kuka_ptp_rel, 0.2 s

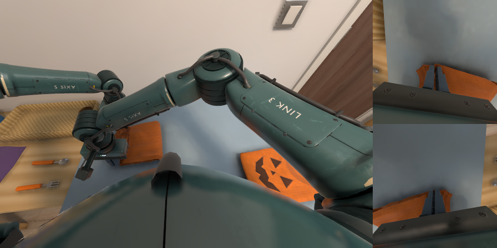R joints 90 -23 -110 75 -86 62 -83, 316 222 34, 1 15 -99, -1 99 15, 4. L joints 99 36 -122 93 -89 70 56, 483 222 33, -1 14 -99, 1 -99 -14, 6. Torso joints 367. Base. Head -6 52. Camera 104 -8 488, 62 -6 -78, -10 -99 0

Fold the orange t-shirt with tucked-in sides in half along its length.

R: PTP_REL {A1 -0.08, A2 0.40, A3 0.08, A4 0.61, A5 -0.68, A6 -1.15, A7 0.24}
R: GRIP(29.9)
L: PTP_REL {A1 0.25, A2 0.11, A3 -0.16, A4 0.12, A5 -0.20, A6 0.35, A7 0.04}
L: GRIP(30.1)
